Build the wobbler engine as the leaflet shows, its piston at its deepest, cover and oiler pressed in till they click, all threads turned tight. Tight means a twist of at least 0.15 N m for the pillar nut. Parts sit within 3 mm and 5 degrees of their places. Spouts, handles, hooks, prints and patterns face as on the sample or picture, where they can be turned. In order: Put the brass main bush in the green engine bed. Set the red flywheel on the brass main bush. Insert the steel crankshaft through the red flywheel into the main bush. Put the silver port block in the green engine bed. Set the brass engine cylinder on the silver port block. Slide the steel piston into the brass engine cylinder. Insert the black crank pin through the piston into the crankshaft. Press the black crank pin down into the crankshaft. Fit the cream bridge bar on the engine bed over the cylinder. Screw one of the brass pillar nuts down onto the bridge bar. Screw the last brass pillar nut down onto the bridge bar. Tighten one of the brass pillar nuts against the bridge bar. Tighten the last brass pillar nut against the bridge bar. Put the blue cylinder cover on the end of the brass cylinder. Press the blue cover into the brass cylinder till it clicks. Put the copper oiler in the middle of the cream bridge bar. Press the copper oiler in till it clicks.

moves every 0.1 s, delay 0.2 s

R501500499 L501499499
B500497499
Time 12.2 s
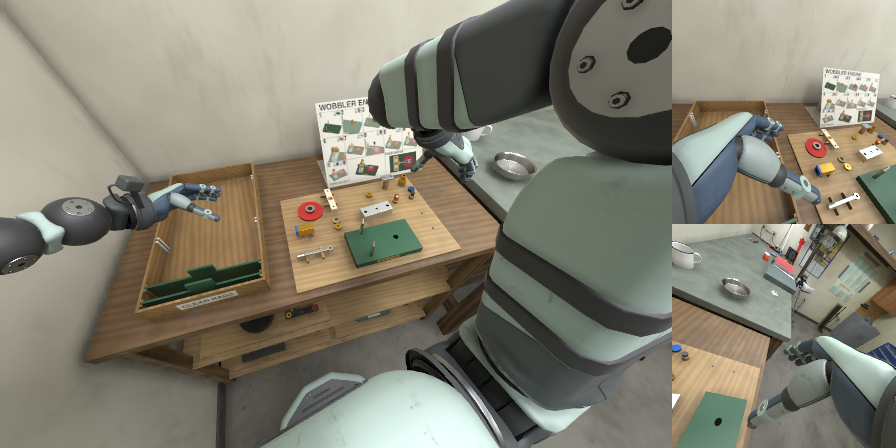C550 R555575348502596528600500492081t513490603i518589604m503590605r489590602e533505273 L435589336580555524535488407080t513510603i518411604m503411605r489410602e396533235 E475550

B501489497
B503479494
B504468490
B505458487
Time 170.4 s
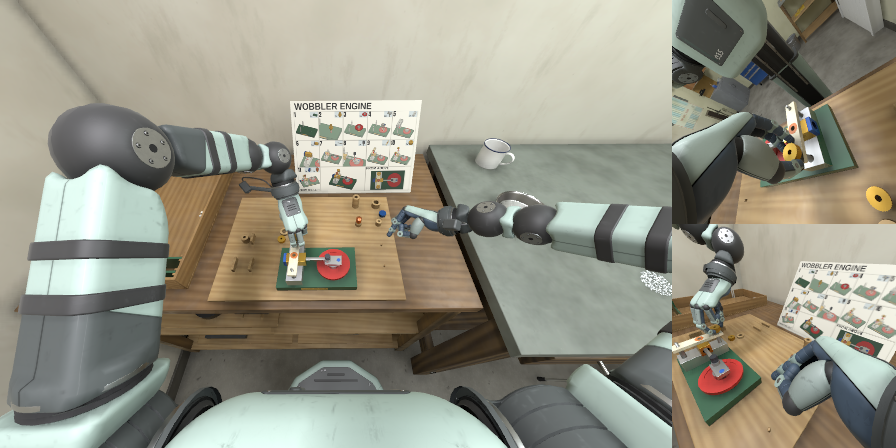C553 R534615329432569475464499593000t518537568i514541605m505537562r491534556e611544271 L474624331498600500448499586022t513478605i520443606m504444605r492464547e441537297 E500553

L500499498501444499500m500499500r500501504
L500499499500444499500m501499501r500502505
L500499500500445500500m501499501r500502506
L500499500500445500500r500501504
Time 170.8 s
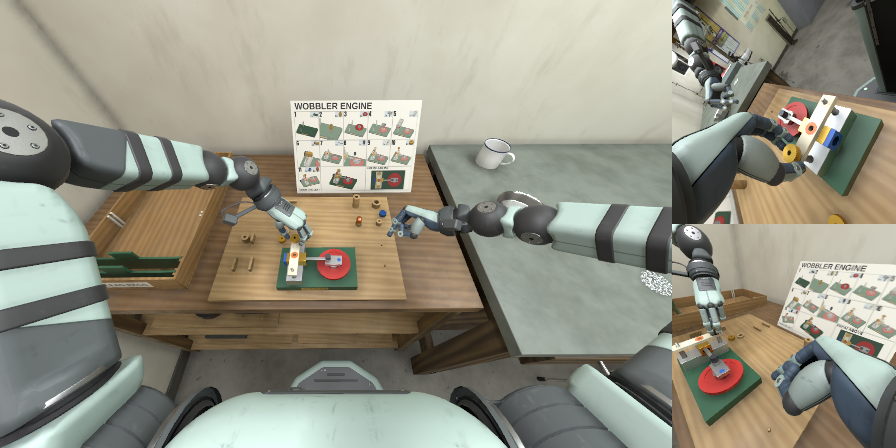C553 R534615329432569475464499593000t518537568i514541605m505537562r491534556e611544271 L474623331499600499402499517028t513481605i520440605m504441604r492464548e424530288 E500553

L500499499500444500500r500500503
L500499499500445500500
L500499500501447500500e532484497
L500499500501449500500t500499500i500502500m500501500r500500501e532492504
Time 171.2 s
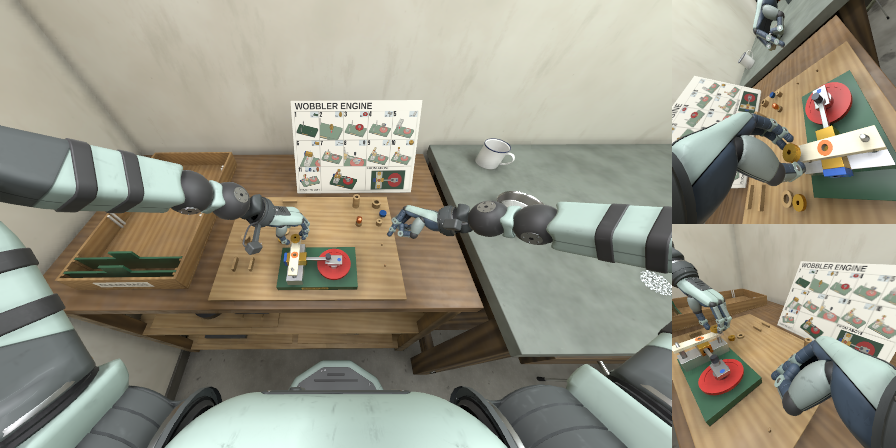C553 R534615329432569475464499593000t518537568i514541605m505537562r491534556e611544271 L474623331501600498421500439028t513481605i520440605m505440605r492466554e420524280 E500553

L499499500500451500500t500496500i500505500m500504500e536497509
L498498500500452499500t500495500i500506500m500505500
L498498500500451499500t500495500i500506500m500505500
L498498499499447499500t500496500i499501500m500505500e559502503
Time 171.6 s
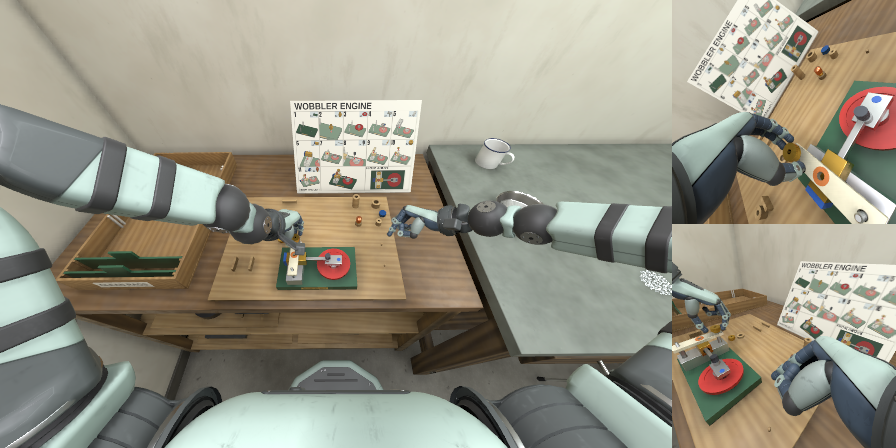C553 R534615329432569475464499593000t518537568i514541605m505537562r491534556e611544271 L474623331502600499484500401026t513480605i520442606m505442605r492466555e433519281 E500553

L499499498499453499500t500501500m500505500
L498500498500473499500t500498499i499503499m500501499
L498500499501500499500t501493498i499507498m500503498r500500499
L499500499501529500500t502487497i499509498m500505497r500500497
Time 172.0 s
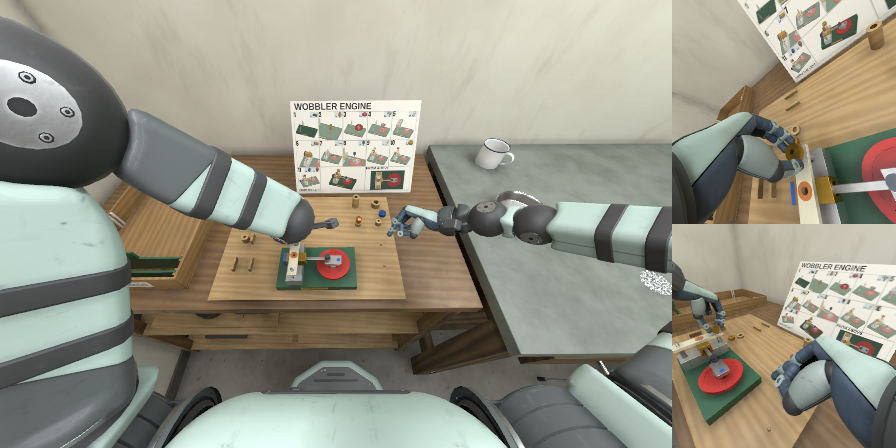C553 R534615329432569475464499593000t518537568i514541605m505537562r491534556e610544271 L473623331504600500552498415019t512477605i520444606m505446606r492466556e456519282 E500553

L499500499501547501500t501489497i499507498
L500500499501550501500m500504499e451497497
L501501499501548501500r500500498e453501495
L501501499500548501500r500500498e461503495
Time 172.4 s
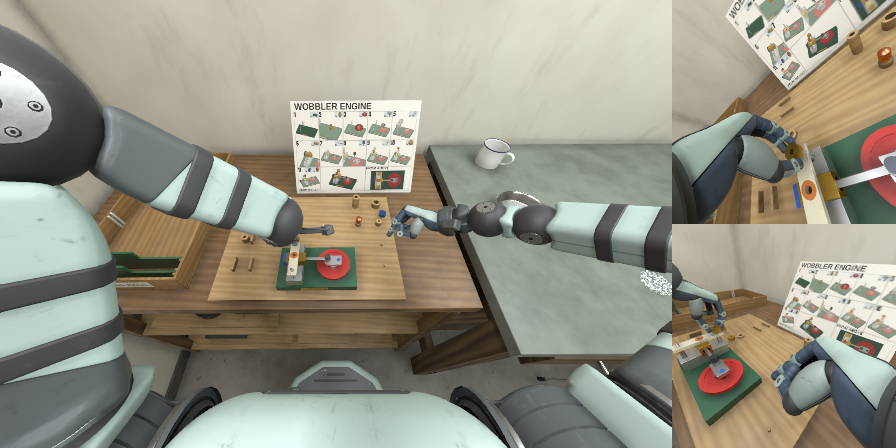C553 R533615329432569475464499593000t518537568i514541605m505537562r491534556e611544271 L473623331503600500524499403017t513476604i520445606m505447605r492466553e448518281 E500553

L501501499500550500500t501489497i499508498m500505498r500500498e461508498
L501501498500552500500t502488497m500506498r500500498
L501501498500555500500t502486496i499509497r500500498
L501500498500557499500i499509498r500500498
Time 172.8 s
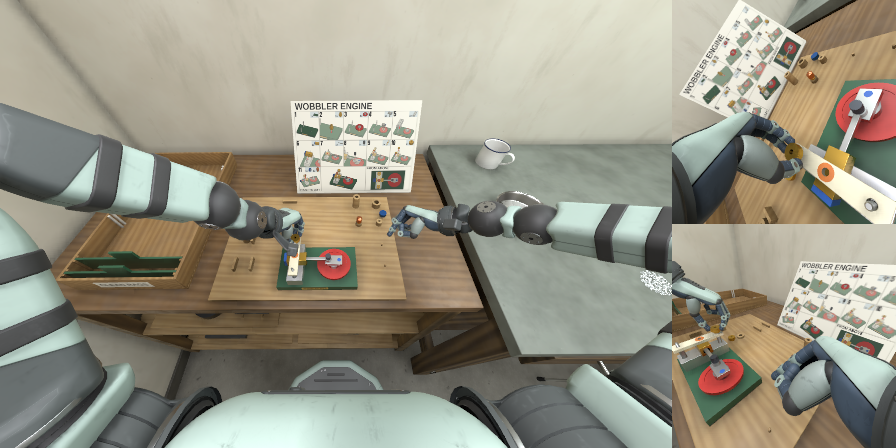C553 R534615329432569475464499593000t518537568i514541605m505537562r491534556e611544271 L473623331501600499455500411017t512476604i520446605m505447605r492466551e430518279 E500553

L500500497500557499500i499508498r500499498
L500501497500557500500
L500501497500557501500
L500500497500557501500
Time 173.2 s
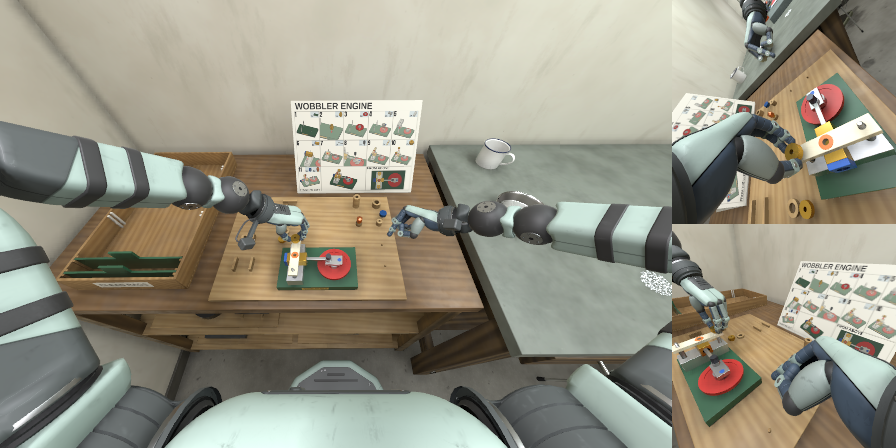C553 R534615329432569475464499593000t518537568i514541605m505537562r491534556e612544271 L474623331501600499404501471016t512476604i520446606m505447605r492466549e421526283 E500553

L499500497500556501500m499506497r499499499
L499501498500556501500
L499501498500557501500
L498500498499557500500
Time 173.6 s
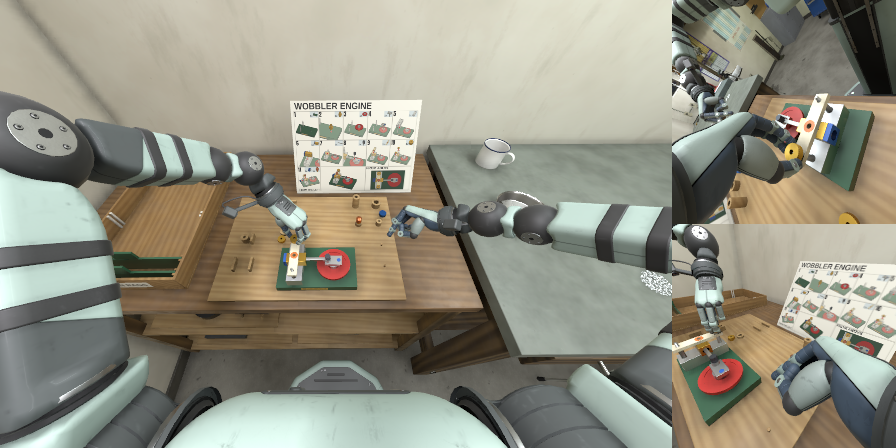C553 R534615329432569475464499593000t518537568i514541605m505537562r491534556e611544270 L474623331499600500415499552016t511476604i520446606m505447605r492465548e431532293 E500553

L498501498499556501500
L498500499500542501500
L498500499500519500500
L497500499500504500500
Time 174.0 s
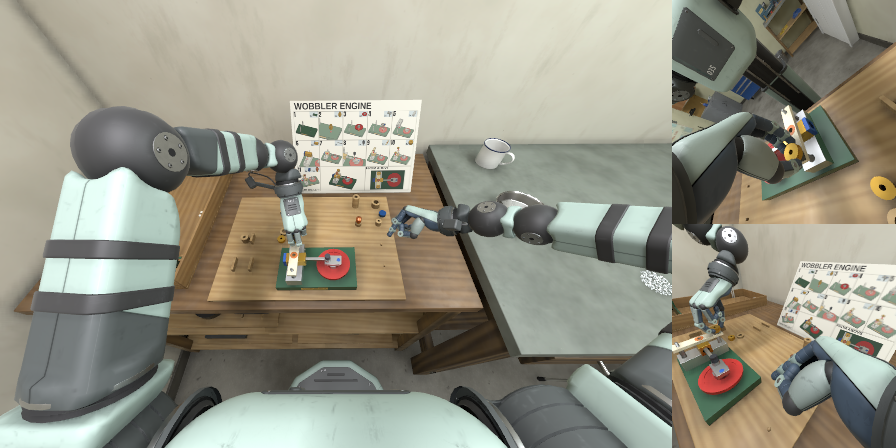C553 R534615329432569475464499593000t518537568i514541605m505537562r491534556e611544271 L474623331499600500482499598016t511476604i520446606m504447605r491464547e450538299 E500553

L497500499t503488497m501504499
Lt503486496m501506498
Lt504487497
Lt502494499i499504499m500503499
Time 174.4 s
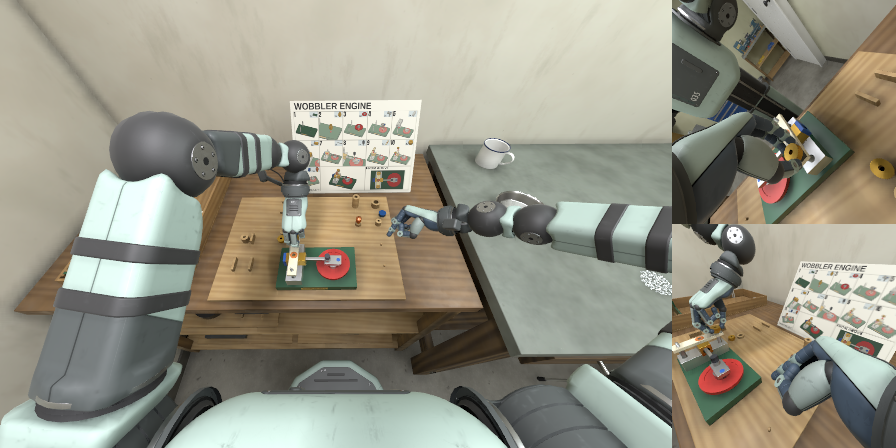C553 R533615329432569475464499593000t518537568i514541605m505537562r491534556e610544271 L474623331499600500500500600016t511476604i520446606m504447605r491464547e455539299 E500553

L498500499t499500500i500499500m499500500
Lt499500500m499499500
Lt500501500i500499500
L499500499501485500500i500499500m500499500
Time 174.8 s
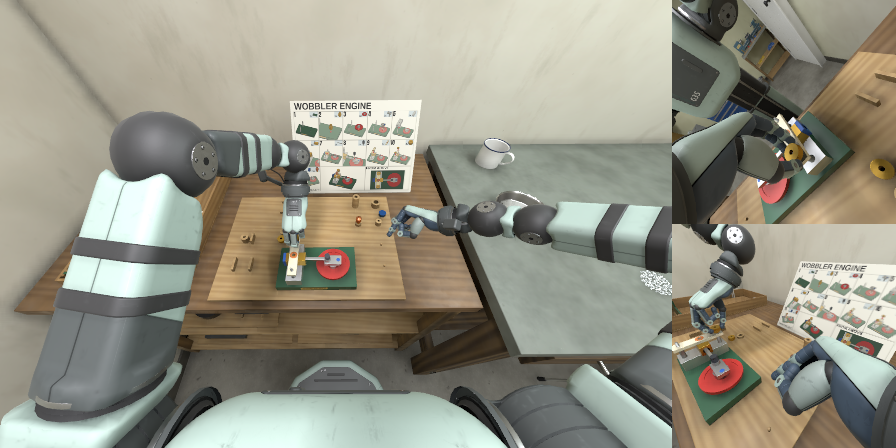C553 R533615329432569475464499593000t518537568i514541605m505537562r491534556e611544271 L474623331499600500500500600018t511477604i520445606m505447605r491464547e455539299 E500553

L499500499501462500500t501502500i500498500m500498500
L498500498500448500500t501504500i500495500m500495500r500500501
L498499498500444499500r500501504
L499499498501445499500t501502500m501496500
